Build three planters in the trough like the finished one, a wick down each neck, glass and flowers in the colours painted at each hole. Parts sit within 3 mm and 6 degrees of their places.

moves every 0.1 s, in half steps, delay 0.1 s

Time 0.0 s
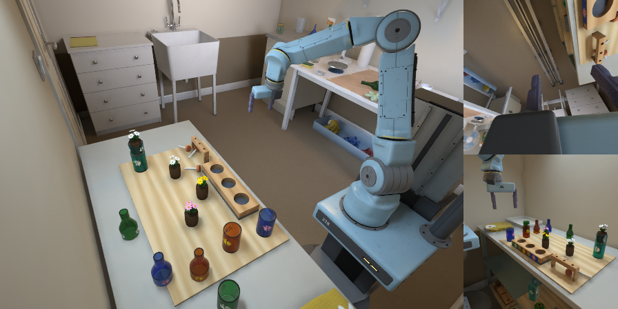C538 R544613470496599510406500467072e615532434

hold
B500496500
B500485500
B500471500
B501458500
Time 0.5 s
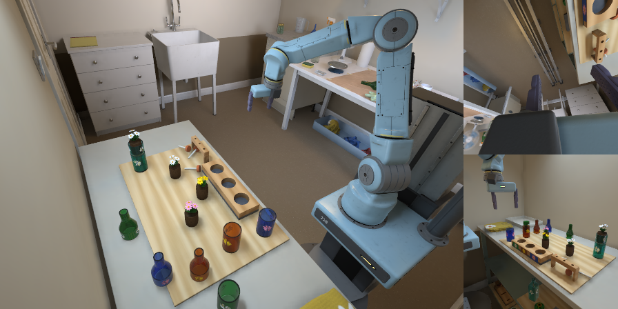C538 R542613473496599510406500467072e614532436

B501448500
B500443500
B500443500
B501447500
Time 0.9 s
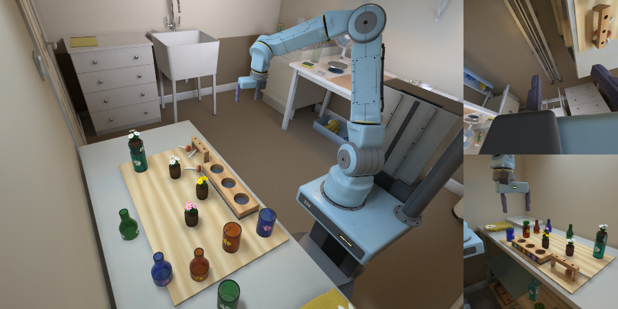C538 R531613493496599510406500467072e603532454

B501455500
B500466500
B500479500
hold
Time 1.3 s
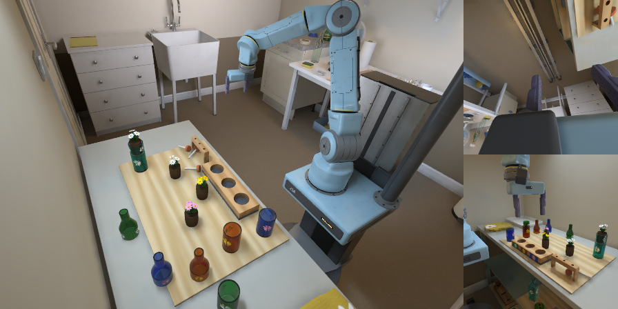C538 R521613509496599510406500467072e593532471

hold
hold
hold
hold
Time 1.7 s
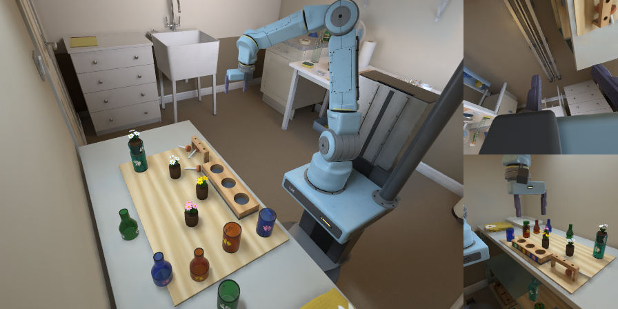C538 R521613509496599510406500467072e592532472

hold
R500502500
R500512500e500512500
R500528500e500528500
R500542500e500540500
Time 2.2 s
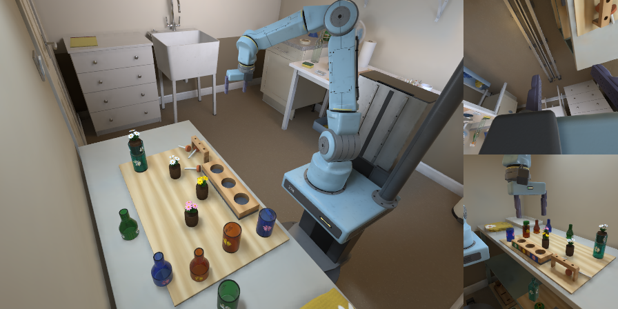C538 R521614509496599510406500467072e592533472

R500550500e498544502
R500552500e498544504
R500544500e500542502
R500538500e500540500
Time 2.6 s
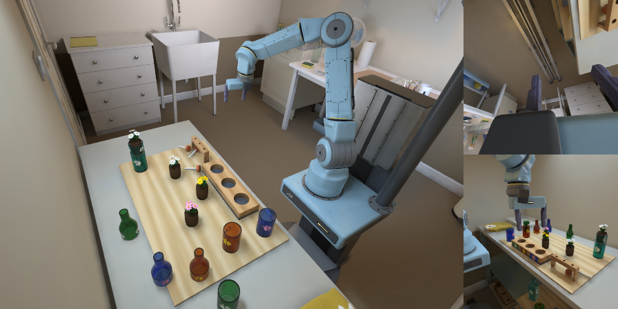C538 R521625509496599510406500467072e591542473

R500536500e500540498
R500532500e502540496
R500516500e502526494
Re502508496
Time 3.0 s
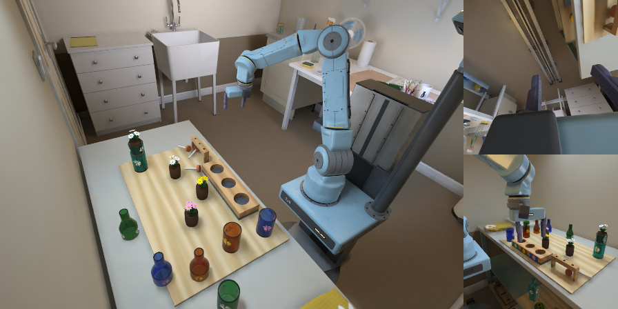C538 R521633509496599510406500467072e591551473

hold
R500502500
hold
hold
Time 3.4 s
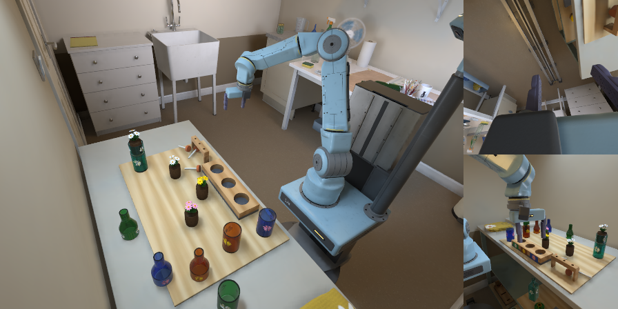C538 R521633509496599510406500467072e592552472

R499488490
R500474474
R500470444498502500500
R498476414496506500500
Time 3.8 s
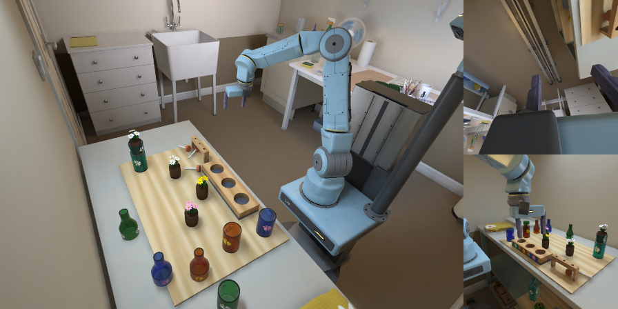C538 R521630505496599510406500467072e592551469

R497484396494508500500
R499492392492510499500
R499500394492510499500
R497504390492510501500
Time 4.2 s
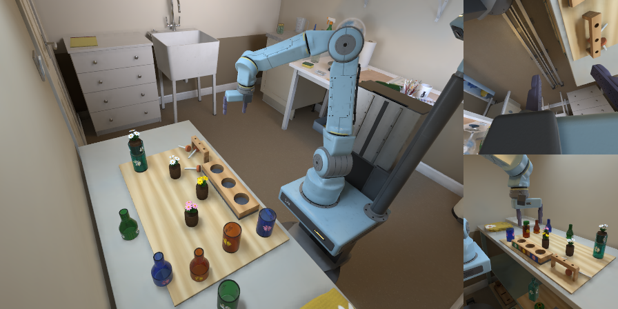C538 R520627483497600506404498473072e593546456

R499504390490512501500
R499506392490512499500
R499510392490512499500
R497512390492510501500
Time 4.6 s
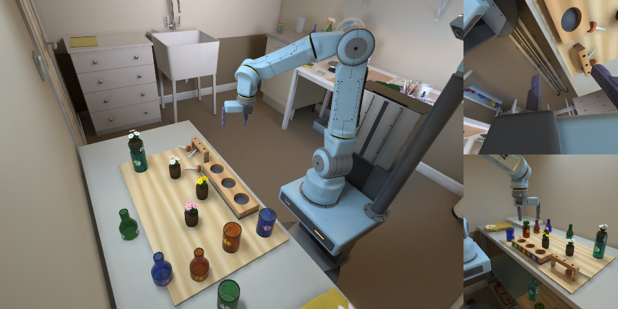C538 R520628459497600499402497481072e594544443

R499512394492510501500
R499512394490512501500
R497514392490512499500
R497514392490512499500e490502507
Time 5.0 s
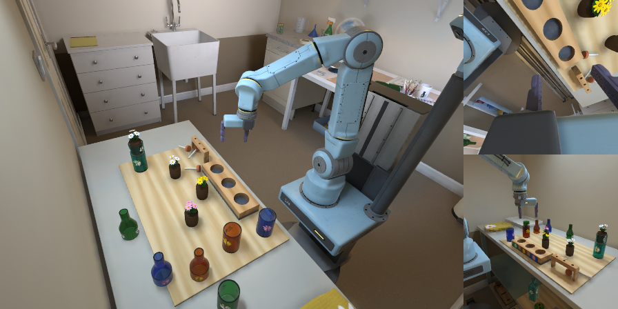C538 R520631435496600493401496490072e595543436

R499516394490510501500e485504515
R499516394492510501500
R497516392492512501500
R495518394490512501500
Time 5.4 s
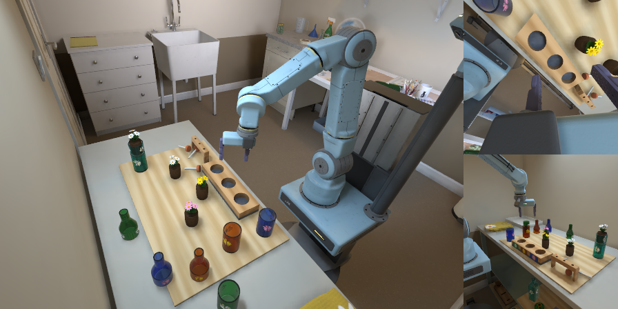C538 R520634412496599487400496498072e591544439

R497520394490512501500
R497520394492512501500
R497520392492512501500
R497522392490512501500
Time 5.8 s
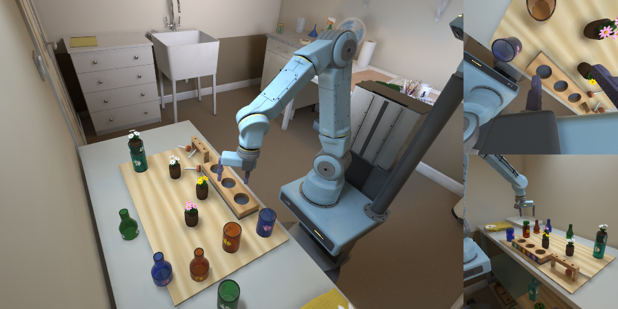C538 R520638388495598481400496507072e580546441

R497524394490510501500
R499522394492510501500
R499524392492512499500
R497526394490512501500
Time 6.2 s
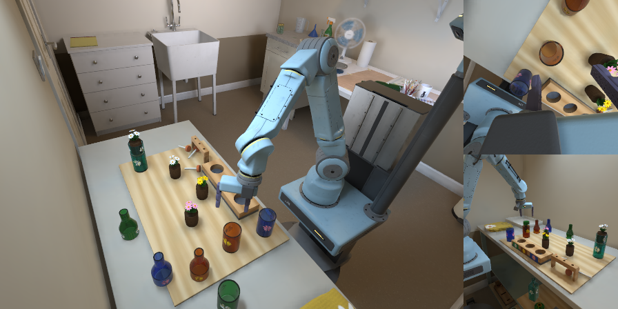C538 R519643365493597476401497515072e566551434

R497528396490512501500
R497528396492512501500
R497530396492510501500
R498532402492510501500
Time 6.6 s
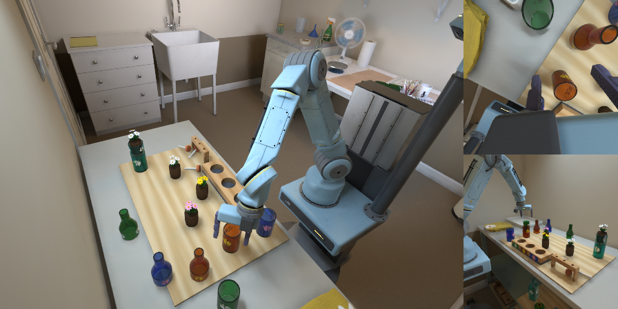C538 R519650342491595470403499524072e555557421

R497534416494508500500
R496532432496504500500
R495528454
R496522474
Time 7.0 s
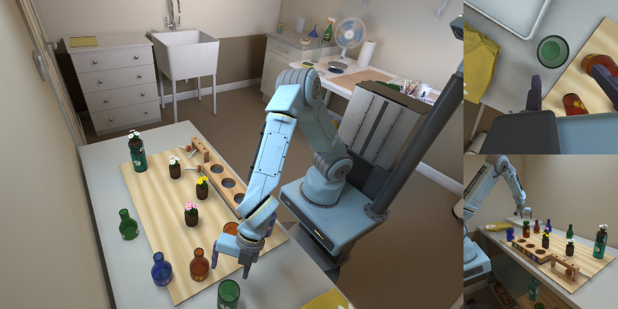C538 R518657325490594467404500528072e549563406

R499512488
hold
hold
hold
hold
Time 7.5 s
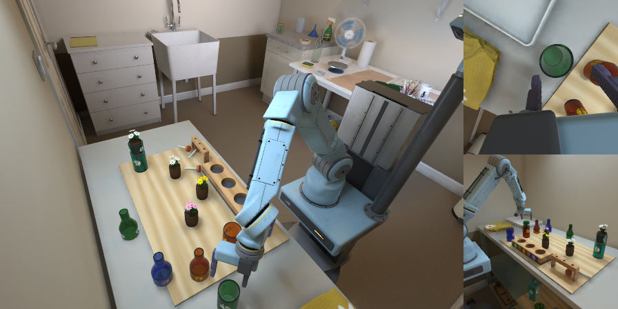C538 R518659323490594466404500529072e548566403

R502514494498502502500
R503530486
R503544480e484522473
R497548482498502500500e480526471
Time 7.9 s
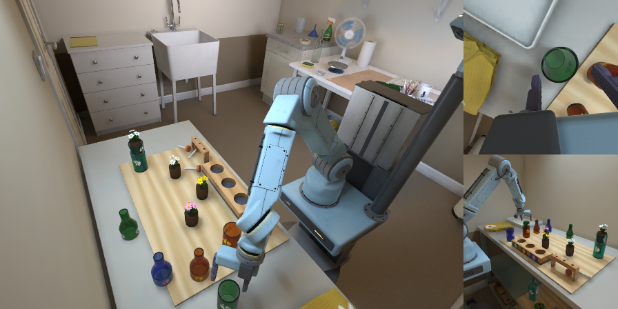C538 R518663321489593466404499529072e547567400

R495542484e484524475
R493532488
R494520494
R494510498
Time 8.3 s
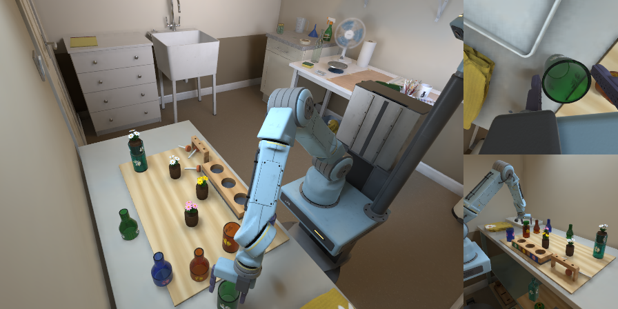C538 R517672317489593465405500530072e544572395

R498506498
hold
hold
R500500500500500500483
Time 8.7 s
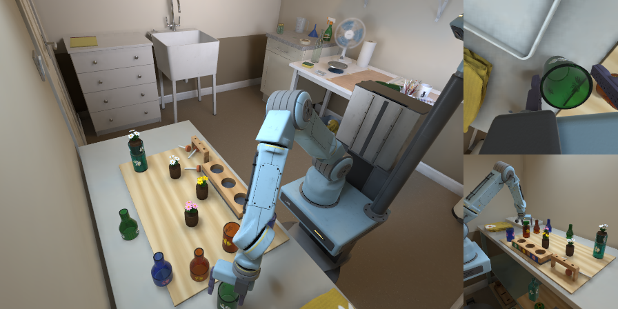C538 R517673317489593465405500530072e543573394

hold
R500500500
hold
R500498500500500500494
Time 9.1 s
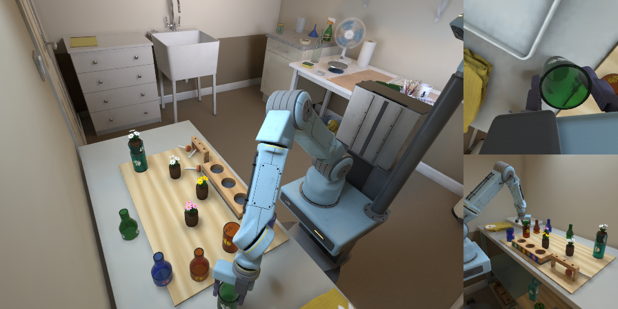C538 R517673317489593465405500530058e543573394

hold
hold
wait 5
R500482500
R500460502500502502500
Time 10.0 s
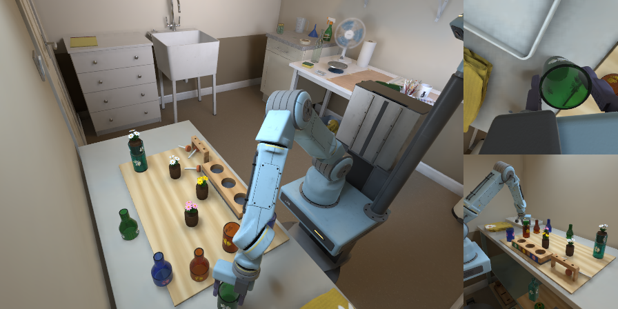C538 R517673317489593465405500530057e543573394

R499434510500512502500
R499416520500522500500
R500418534500530500500
R499432544500536500500
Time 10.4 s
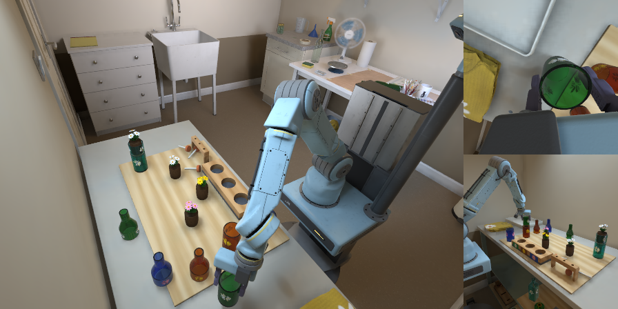C538 R516660319485593466408499538057e549566399

R499442552500538500500
R500450560502538498500
R498458566502538500500
R498466570500538500500
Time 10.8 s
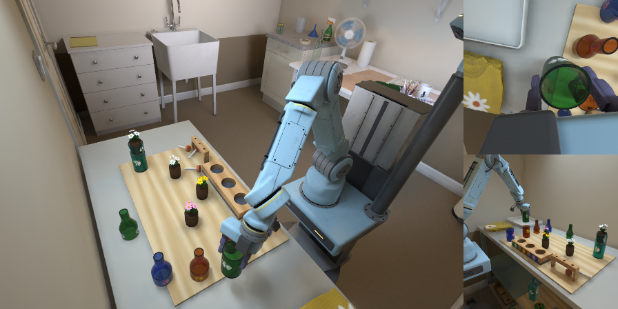C538 R516647331477593471422500562057e562556405

R501472574500538500500
R501476576502538500500
R501482576502538500500
R501486578500536500500
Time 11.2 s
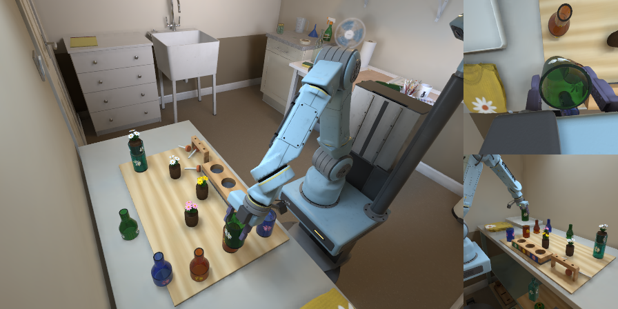C538 R516640346470593479443500582057e573550412

R501490580500536500500
R501494580502538500500
R501498578502538500500
R501502578500538500500
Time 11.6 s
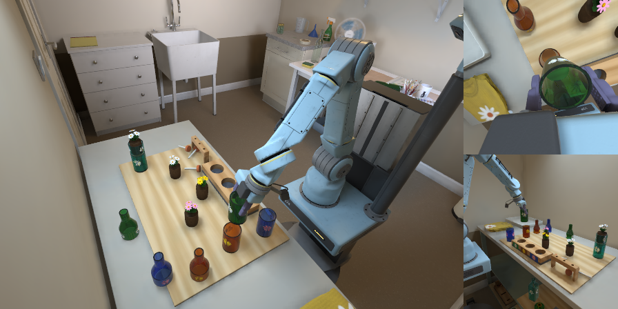C538 R516638364466593488469500595057e582546418

R503508580500538500500
R503514580502538500500
R501518578502538500500
R503524574500538498500
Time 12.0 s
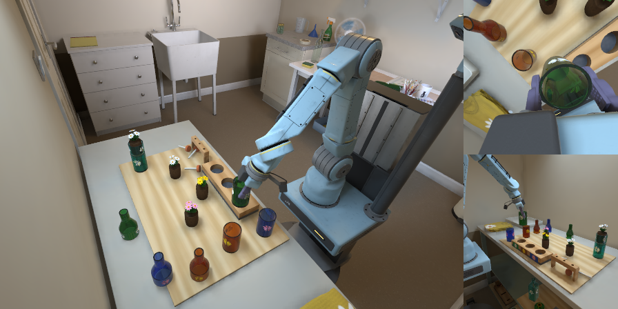C538 R517640381464593499497500600057e588545421

R502530570500538500500
R502538566502536500500
R503546552502530500500
R502550538500522500500
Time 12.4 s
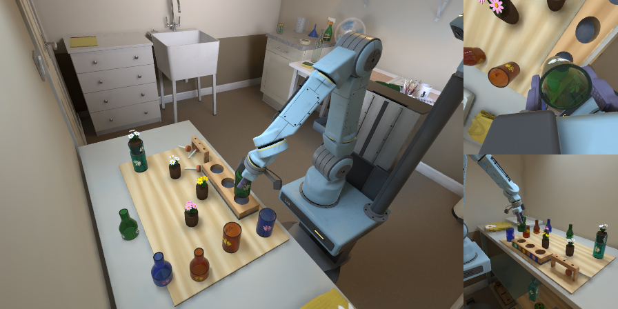C538 R517646397465593509525500597057e587545423

R501542522500514500500
R503528508
R502514500
hold
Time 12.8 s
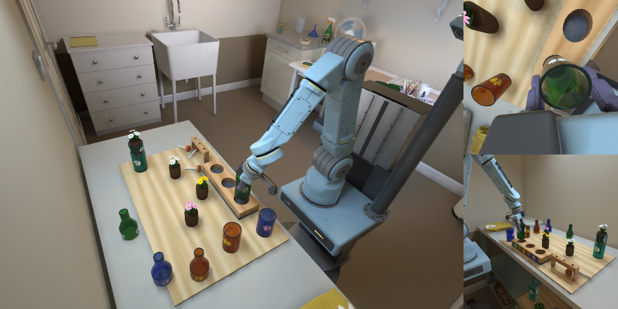C538 R517656402466593512536500593057e581546420

hold
hold
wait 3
R498502500
R498506498
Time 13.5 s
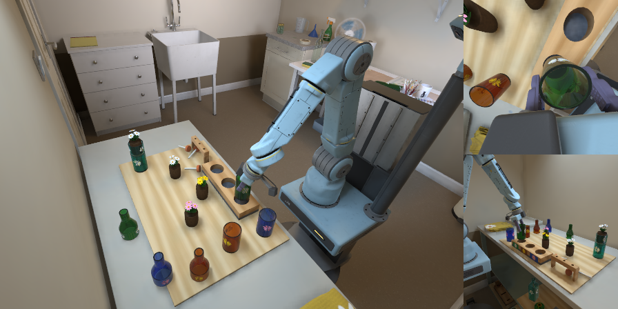C538 R517656402466593513536500593057e581546420

R500512498
R500514498
R500514500e486504501
R500512500
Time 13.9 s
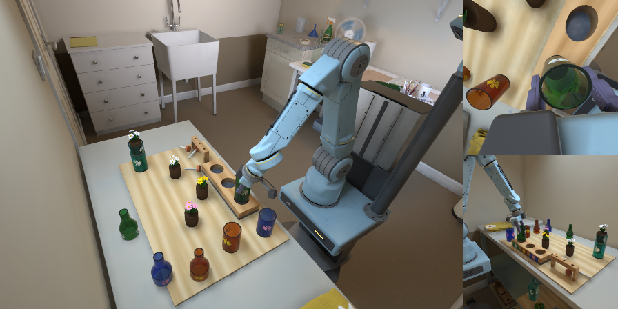C538 R517659401466593512536500593057e579547418

R500510502
R502510500
R500512500
R500512500
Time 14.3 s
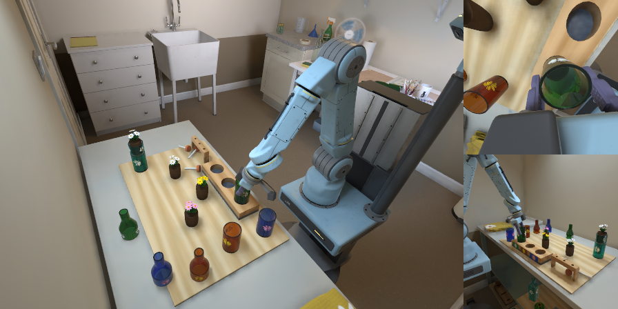C538 R517661402466593512536500593057e577548418

R500516500
R502518500
R500518498
R500514500
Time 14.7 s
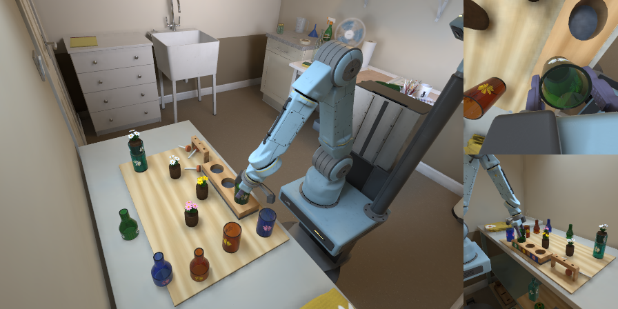C538 R517665402466593513536500593057e574549416

R500512500
R500508500
hold
hold
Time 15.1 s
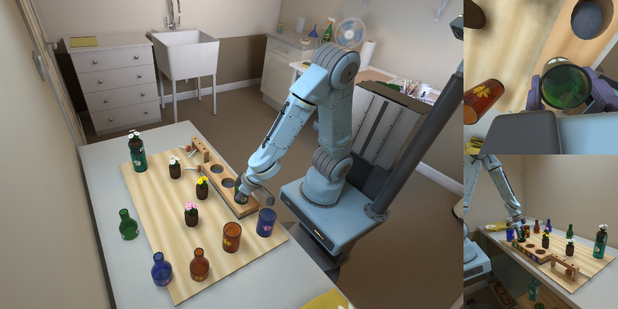C538 R517667402466593513536500593057e572550414

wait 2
R502500502
R502498502
hold
R500500500
hold
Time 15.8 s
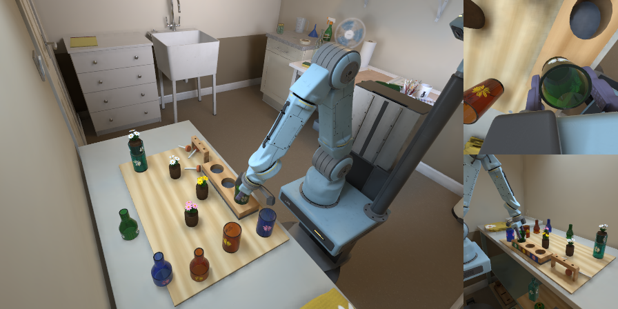C538 R517667402466593513536500593057e572550414

hold
R500502500500500500511
hold
hold
hold
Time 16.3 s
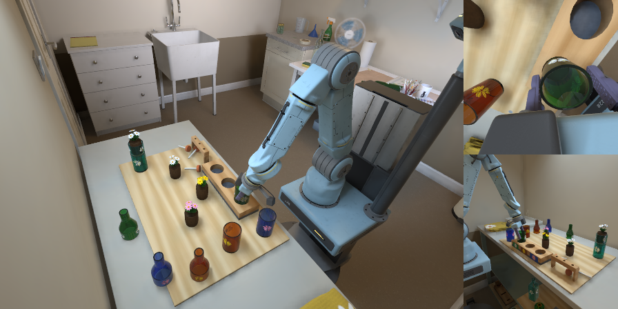C538 R517668402466593513536500593069e572550414

hold
hold
R504486496
R507470492
R515448489
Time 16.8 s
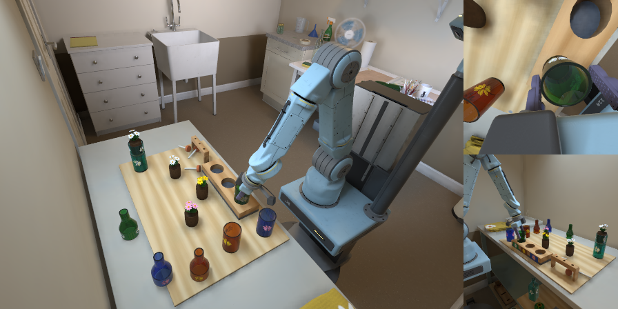C538 R518665401466593513536500593068e573550414

R521434485
R522434465500490500500
R512448441498480498504
R501470426498472498500
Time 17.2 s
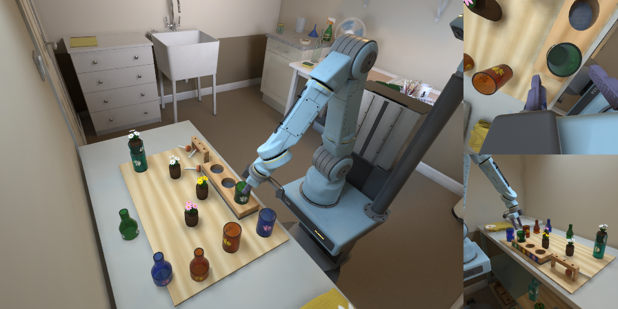C538 R522652395466593511531500595068e584546420

R495488418500468498500
R491500414500466498500
R487506417500466498500
R485510419498466498500
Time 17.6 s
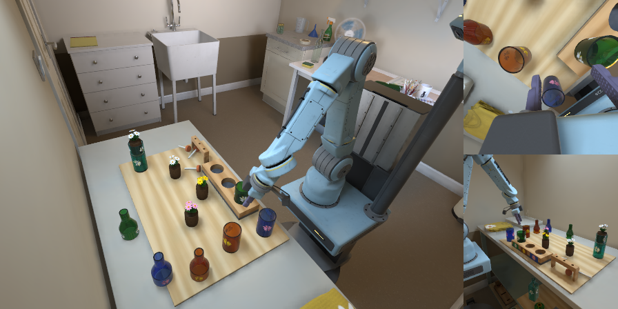C538 R521650378466594502508500600072e583546418

R485516423498468498500
R486518437500472498500
R489520451500478500500
R490518469498488500500
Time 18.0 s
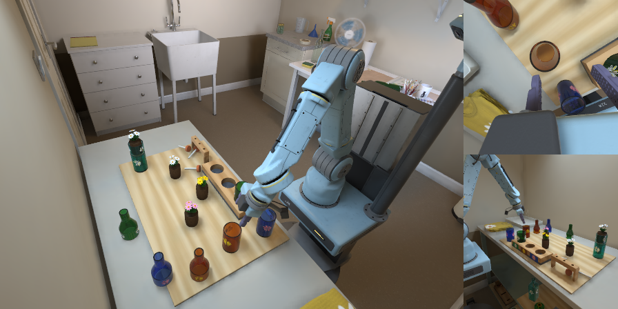C538 R518653362468594495485500599072e574550411

R493516482498494500500
R496510494
hold
hold
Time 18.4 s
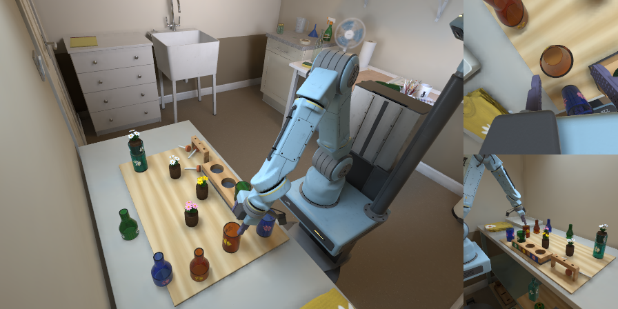C538 R517656359468594493481501598072e570552408

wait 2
R496514496
R492532493
R487546489502502500500
R485550491
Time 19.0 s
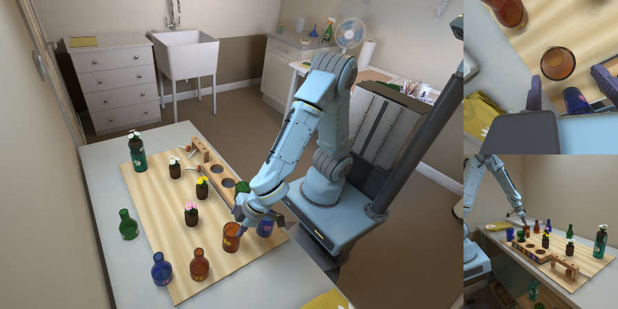C538 R516659358468594493481501598072e568553406

R486544497500500502500
R486534503
R492520505
R494512502
